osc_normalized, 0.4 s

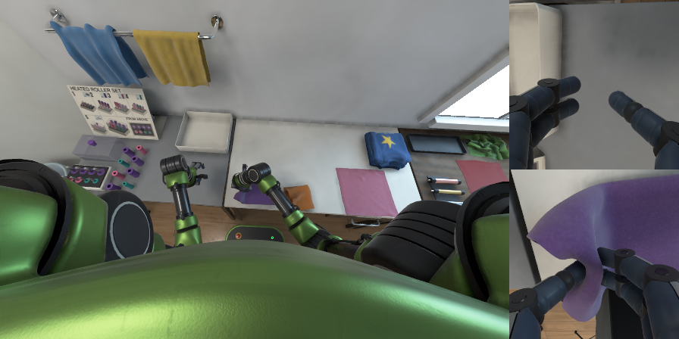R 355 80 858, 0 5 -100, 1 -100 -5, 4, tips 0 -13 145, 12 8 146, -12 8 146. L 419 295 906, 58 -9 -81, -81 -1 -59, 26, tips 0 22 145, 12 -21 147, -12 -21 147. Base. Head 3 66. Camera 91 4 1701, 41 2 -91, 5 -100 0

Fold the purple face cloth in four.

[0.001, -0.002, -0.001, 0.007, 0.002, 0.000, 1.00, 0.000, 0.000, 0.000, 0.000, 0.000, 0.000, 0.000, 0.000, 0.000, 0.000, -0.002, 0.001, 0.000, 0.000, 0.000, 0.59, 0.000, 0.000, 0.000, 0.000, 0.000, 0.000, 0.000, 0.000, 0.000, 0.000, 0.000, 0.000, 0.000, 0.000]
